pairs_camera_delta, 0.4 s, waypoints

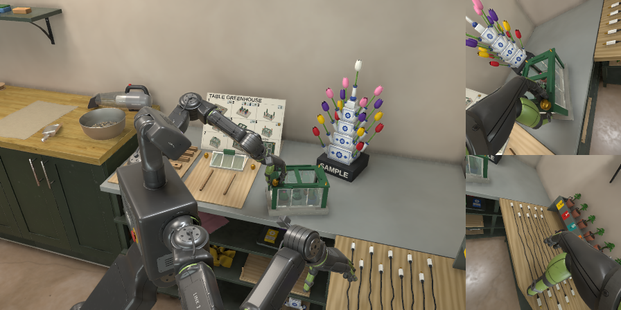R 241 326 1006, 1 85 53, 89 -24 38, 96, tips 15 -12 123, 21 106 124, 4 106 125, -13 107 122, -28 104 102. L 166 104 1527, 2 85 53, -89 26 -38, 29, tips 15 -25 125, 24 -69 126, 7 -69 126, -10 -40 66, -21 -39 60. Base. Camera 1065, -1 -85 -53

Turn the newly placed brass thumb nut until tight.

R: position x=+0 y=+1 z=+0 rotation rx=+0.1 ry=+0.0 rz=+0.1 thumb thumb_x=+0 thumb_y=+0 thumb_z=+0 | L: position x=+1 y=+0 z=+0 rotation rx=-0.7 ry=-43.3 rz=-26.4 grip=+1 thumb thumb_x=+1 thumb_y=+0 thumb_z=+0 index index_x=+0 index_y=+0 index_z=+0 middle middle_x=+0 middle_y=+1 middle_z=+0 ring ring_x=+0 ring_y=+0 ring_z=+0 little little_x=+0 little_y=+0 little_z=+0
